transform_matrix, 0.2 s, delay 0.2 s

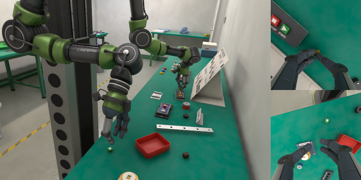R 230 -279 127, 0 0 -100, 15 99 0, 20, tips 0 -19 146, 12 18 147, -12 18 147. L 351 482 26, 2 -1 -100, -71 70 -2, 0, tips 0 8 145, 12 -9 147, -12 -9 147. Base. Camera 425 -707 490, -28 87 -40, 94 33 5
right matrix: -0.989 0.145 0.002 0.230 0.145 0.989 0.000 -0.279 -0.002 0.000 -1.000 0.127; gripper: 0.020; thumb: 0.000 -0.019 0.146; index: 0.012 0.018 0.147; middle: -0.012 0.018 0.147
left matrix: -0.703 -0.711 0.019 0.351 -0.711 0.703 -0.014 0.482 -0.003 -0.024 -1.000 0.026; gripper: 0.000; thumb: 0.000 0.008 0.145; index: 0.012 -0.009 0.147; middle: -0.012 -0.009 0.147
base: 0.000 0.000 0.000

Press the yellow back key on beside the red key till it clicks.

right matrix: -0.989 0.145 0.002 0.230 0.145 0.989 0.000 -0.278 -0.002 0.000 -1.000 0.127
left matrix: -0.749 -0.663 0.017 0.350 -0.663 0.748 -0.017 0.473 -0.001 -0.024 -1.000 0.059; thumb: 0.000 0.003 0.143; index: 0.012 -0.004 0.145; middle: -0.012 -0.004 0.145
